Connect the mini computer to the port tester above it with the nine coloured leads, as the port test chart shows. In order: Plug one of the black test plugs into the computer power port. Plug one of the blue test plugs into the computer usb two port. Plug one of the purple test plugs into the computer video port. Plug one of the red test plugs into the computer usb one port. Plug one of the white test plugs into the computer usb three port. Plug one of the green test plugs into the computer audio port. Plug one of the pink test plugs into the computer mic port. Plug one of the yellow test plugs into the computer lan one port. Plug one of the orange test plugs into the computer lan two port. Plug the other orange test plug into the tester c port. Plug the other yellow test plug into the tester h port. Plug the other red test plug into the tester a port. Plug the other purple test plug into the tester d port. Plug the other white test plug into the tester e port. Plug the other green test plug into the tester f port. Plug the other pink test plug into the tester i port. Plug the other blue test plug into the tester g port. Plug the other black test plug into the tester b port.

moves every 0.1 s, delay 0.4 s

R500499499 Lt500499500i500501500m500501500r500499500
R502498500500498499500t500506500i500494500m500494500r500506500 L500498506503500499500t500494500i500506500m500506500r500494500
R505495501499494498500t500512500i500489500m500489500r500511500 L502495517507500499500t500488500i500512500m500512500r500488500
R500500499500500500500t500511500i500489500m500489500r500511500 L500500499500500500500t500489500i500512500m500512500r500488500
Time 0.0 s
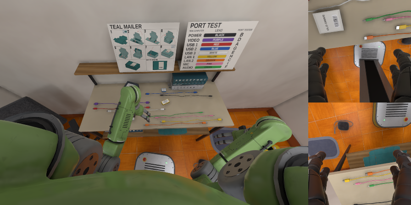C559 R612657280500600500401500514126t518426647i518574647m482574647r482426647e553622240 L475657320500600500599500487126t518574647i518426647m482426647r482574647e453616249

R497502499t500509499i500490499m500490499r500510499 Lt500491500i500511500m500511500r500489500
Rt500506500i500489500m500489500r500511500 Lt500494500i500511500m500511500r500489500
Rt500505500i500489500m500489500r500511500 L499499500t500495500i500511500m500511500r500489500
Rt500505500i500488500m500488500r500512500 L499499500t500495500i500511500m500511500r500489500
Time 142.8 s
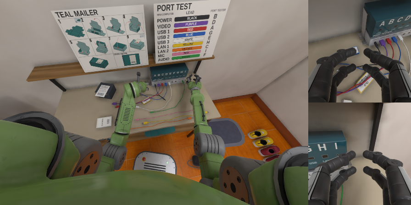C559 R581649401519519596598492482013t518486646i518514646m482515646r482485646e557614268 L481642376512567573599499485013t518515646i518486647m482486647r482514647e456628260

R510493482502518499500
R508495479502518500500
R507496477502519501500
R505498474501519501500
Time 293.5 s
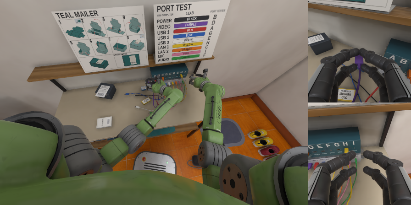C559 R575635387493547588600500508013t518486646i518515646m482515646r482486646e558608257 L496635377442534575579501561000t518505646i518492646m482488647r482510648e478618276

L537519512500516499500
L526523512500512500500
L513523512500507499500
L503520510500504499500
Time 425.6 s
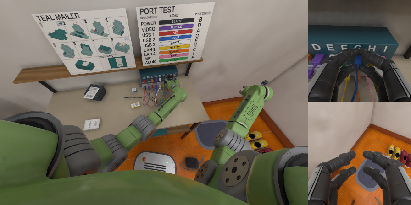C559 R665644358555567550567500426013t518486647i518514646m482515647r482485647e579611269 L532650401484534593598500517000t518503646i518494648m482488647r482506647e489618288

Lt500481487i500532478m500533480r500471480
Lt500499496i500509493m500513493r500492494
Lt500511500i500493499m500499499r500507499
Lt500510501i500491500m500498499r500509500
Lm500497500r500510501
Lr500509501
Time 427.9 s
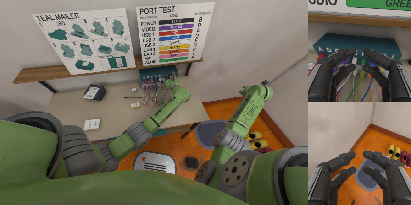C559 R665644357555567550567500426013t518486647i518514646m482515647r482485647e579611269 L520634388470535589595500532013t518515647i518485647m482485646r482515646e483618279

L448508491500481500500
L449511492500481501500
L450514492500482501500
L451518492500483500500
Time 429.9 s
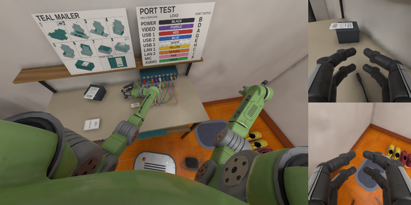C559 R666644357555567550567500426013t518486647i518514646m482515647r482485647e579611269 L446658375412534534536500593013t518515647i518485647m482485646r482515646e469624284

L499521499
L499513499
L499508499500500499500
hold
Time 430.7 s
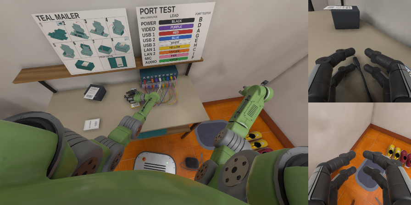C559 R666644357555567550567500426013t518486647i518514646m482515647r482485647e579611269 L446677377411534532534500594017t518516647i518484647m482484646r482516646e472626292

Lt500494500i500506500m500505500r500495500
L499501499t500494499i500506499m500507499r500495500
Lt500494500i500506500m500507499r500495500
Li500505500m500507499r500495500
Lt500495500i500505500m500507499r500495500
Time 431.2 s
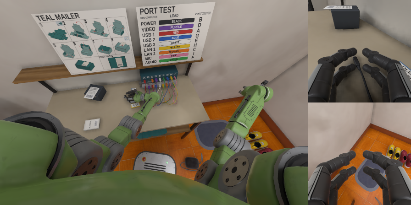C559 R665644357555567550567500426013t518486647i518514646m482515647r482485647e579611269 L446677377411534532534500594007t518511647i518488647m482485647r482514646e472626292

Lt500494499i500507499m500508499r500494500
Lt500496498i500506498m500506498r500496499
Lt500492496i500512495m500512495r500490496
Lt500488494i500518491m500518492r500485492
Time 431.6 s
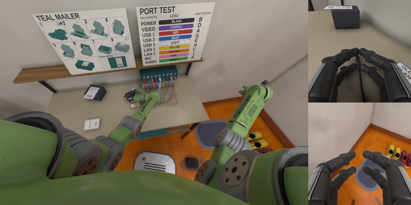C559 R665644358555567550567500426013t518486647i518514646m482515647r482485647e579611269 L446677377411534532534500594000t518506647i518492648m482487648r482509647e472626292

Lt500486493i500520490m500520491r500483491
hold
Lr500484492
hold
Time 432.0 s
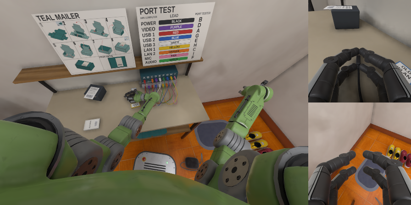C559 R665644358555567550567500426013t518486647i518514646m482515647r482485647e579611269 L446677377411534532534500594000t518505648i518493648m482488648r482507648e472626292

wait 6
L499488499
L499476499
L499473499
L499478498
L499486499
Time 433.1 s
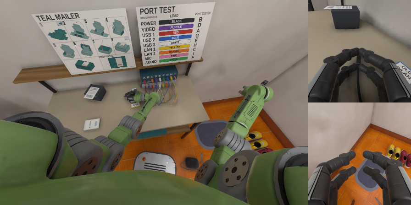C559 R665644358555567550567500426013t518486647i518514646m482515647r482485647e579611269 L446677377411534532534500594000t518504647i518493648m482489648r482506647e472626292

hold
hold
hold
hold
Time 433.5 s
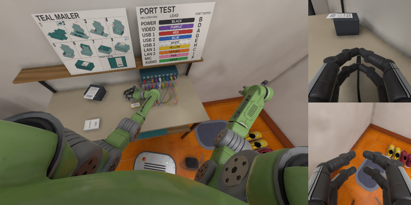C559 R666644357555567550567500426013t518486647i518514646m482515647r482485647e579611269 L446667376412535532534500594000t518504647i518493648m482490648r482506647e471625288

hold
hold
L498500499
hold
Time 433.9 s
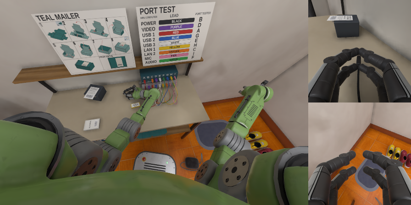C559 R666644357555567550567500426013t518486647i518514646m482515647r482485647e579611269 L446666376412534532534500594000t518504647i518493648m482490648r482506647e471625288

hold
hold
L499499499
hold
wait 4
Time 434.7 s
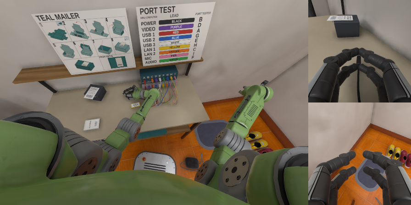C559 R666644357555567550567500426013t518486647i518514646m482515647r482485647e579611269 L446666376412534532534500594000t518504647i518493648m482490648r482506647e470625288

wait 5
L500498499500501500500
L505493499500504500500
L512486499500508500500
L519480499501513500500
L523476498501516500500
L525475498500517500500
L526477499500517500500
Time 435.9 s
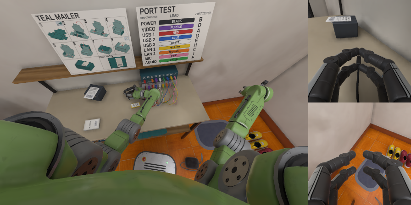C559 R666644357555567550567500426013t518486647i518514646m482515647r482485647e579611269 L448664376413534535538500593000t518504647i518493648m482490648r482506647e470625287

Re500501501 L526480500500517500500e494497481
L525482500500517501500
L525484499501518501500
L525486499501518500500
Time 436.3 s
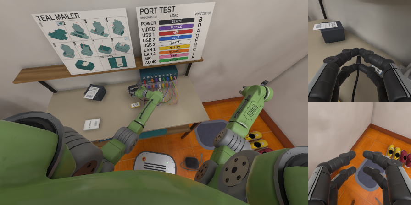C559 R666644357555567550567500426013t518486647i518514646m482515647r482485647e579611269 L459654377424535555559499581000t518504647i518493648m482490648r482506647e468626277

L525488499500518500500
L525491500500517500500
L525492500500517500500
L525495500500518499500
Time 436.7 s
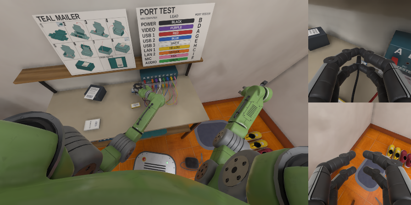C559 R666645357555567550567500426013t518486647i518514646m482515647r482485647e579612269 L471647377441534574578500562000t518504647i518493648m482490648r482506647e465626268

L523497500501517499500
L520500500501515500500
L515507503500512500500
L510513506500509500500
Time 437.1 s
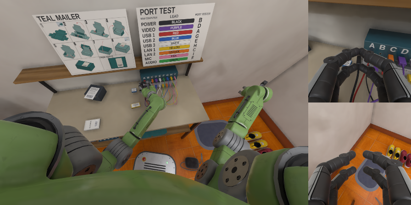C559 R666644358555567550567500426013t518486647i518514646m482515647r482485647e579612269 L484644378463534586592500540000t518504647i518493648m482490648r482506647e462626263

L505516508500505500500
L501517507
L499509504500501499500
L498503500
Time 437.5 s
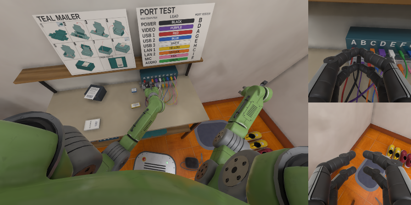C559 R666644358555567550567500426013t518486647i518514646m482515647r482485647e579612269 L493645380481534592598500520000t518504647i518493648m482490648r482506647e459627260

hold
hold
hold
hold
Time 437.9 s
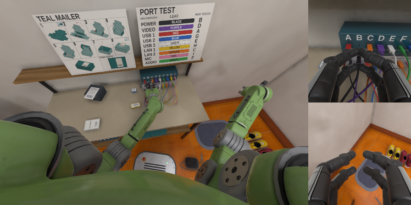C559 R666645357555567550567500426013t518486647i518514646m482515647r482485647e579612269 L494651382484534593599500517000t518504647i518493648m482490648r482506647e460629260

hold
hold
hold
hold
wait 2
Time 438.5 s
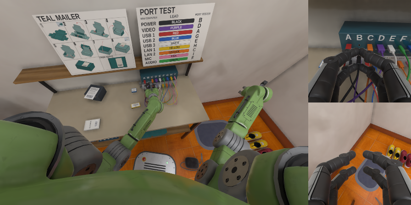C559 R666645358555567550567500426013t518486647i518514646m482515647r482485647e579612269 L494651382484534593599500517000t518504647i518493648m482490648r482506647e460629260

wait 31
Re501504501 L497498510498500500500e504504509
L495498520497500499500e508502516
L496498521497500499500e508498517
L497498516e506496514
L497499510499500500500e504498509
L497498506e502498506
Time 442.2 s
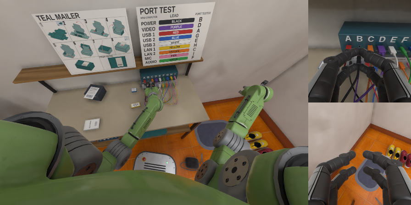C559 R666643358555567550567500426013t518486647i518514646m482515647r482485647e579611270 L493649386484536592599500517000t518504647i518493648m482490648r482506647e461628262

L498498504
L498499504
L498500506
L497500509
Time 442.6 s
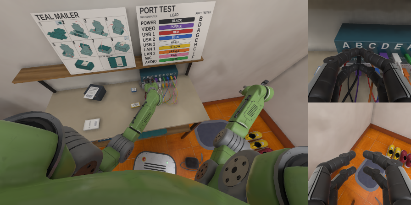C559 R665643357555567550567500426013t518486647i518514646m482515647r482485647e579611269 L492649392484538591598500517000t518504647i518493648m482490648r482506647e463627268

L496499510
L496499511
L496500511
hold
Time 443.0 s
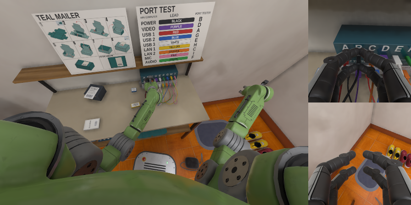C558 R666643358555567550567500426013t518486647i518514646m482515647r482485647e579612270 L492649394484539591599500517000t518504647i518493648m482490647r482505646e464627270

L497501507
L498501504
hold
hold
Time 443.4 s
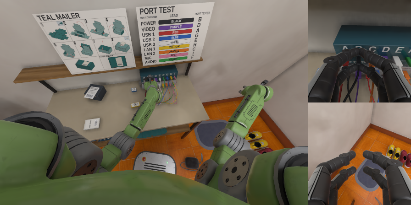C558 R665643358555567550567500426013t518486647i518514646m482515647r482485647e579612271 L492649396484539591599500517000t518504647i518493648m482490647r482505646e464626273

hold
hold
hold
hold
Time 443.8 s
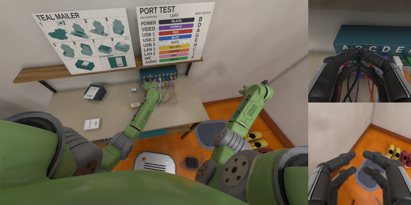C558 R665643358555567550567500426013t518486647i518514646m482515647r482485647e579612270 L492649395484539591599500517000t518504647i518493648m482491647r482505646e464626271

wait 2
L497501507
L497501510
L496501512
L497500512
L496500511
L496500512
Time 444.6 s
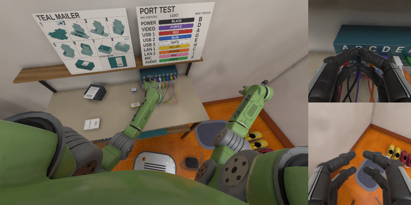C558 R665643358555567550567500426013t518486647i518514646m482515647r482485647e579612271 L492649395484539591599500517000t518504647i518493648m482491647r482505646e464626271

hold
hold
hold
L496500511
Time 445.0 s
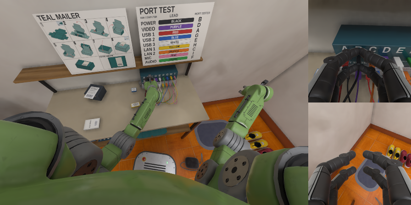C558 R665643358555567550567500426013t518486647i518514646m482515647r482485647e579612271 L492649397484540590598500517000t518504647i518493648m482491647r482505646e464626273

L497499506
L498499502
L498499501
L498499501
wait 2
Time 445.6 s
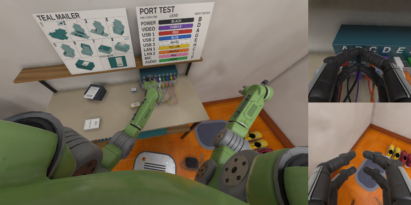C558 R665643358555567550567500426013t518486647i518514646m482515647r482485647e579612271 L491649396484540590599500517000t518504647i518493648m482491647r482506646e464626273

hold
hold
hold
hold
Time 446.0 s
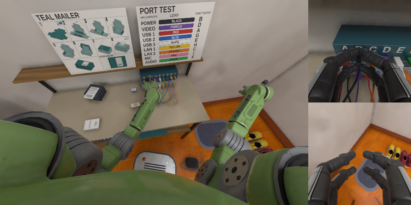C559 R665643358555567550567500426013t518486647i518514646m482515647r482485647e579611270 L492649395484539591599500517000t518504647i518493648m482491647r482506646e464626271

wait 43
L499500500500500500500
hold
hold
hold
hold
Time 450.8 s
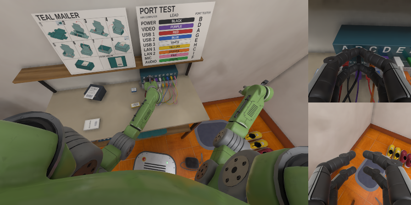C559 R665643358555567550567500426013t518486647i518514646m482515647r482485647e579612270 L492649395484539591599500517000t518504647i518493648m482491647r482506646e464627271

L499499499
hold
hold
hold
Lt500488494i500519491m500517492r500485493
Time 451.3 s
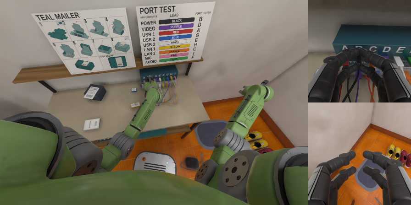C559 R666643358555567550567500426013t518486647i518514646m482515647r482485647e579611270 L492649395484539591598500517000t518504647i518493648m482491647r482505646e464626271

L499500500t500494496i500511494m500510495r500492496
Lt500505499i500499497m500501498r500503499
Lt500510499i500493498m500495499r500508500
Lt500509500i500492500m500495500r500509500
Lm500494501
Lm500497500r500503500
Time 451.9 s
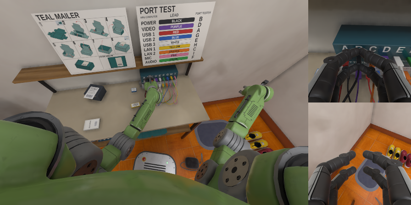C559 R666643358555567550567500426013t518486647i518514646m482515647r482485647e579611269 L492649395484539591599500517000t518504647i518493648m482491647r482506646e464626270

Li500499500m500499500
hold
Lm500501500
L499498498
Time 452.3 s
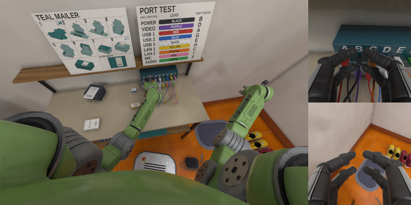C559 R666643357555567550567500426013t518486647i518514646m482515647r482485647e579611269 L492649395484539591599500517011t518514647i518487647m482486646r482514646e464626270

L499494495501500500500
L500487491
L501477483
L502468476
L501465470499498501500
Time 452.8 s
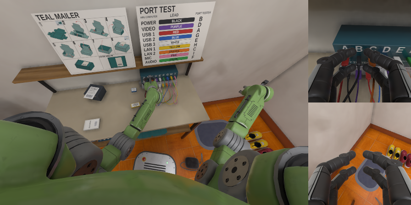C559 R666643357555567550567500426013t518486647i518514646m482515647r482485647e579611269 L492649394484539591599500517013t518515647i518486647m482486646r482515646e464626270

L499464466498496501500
L497466463497495501500
L494470461496495500500
L493475462496495499500
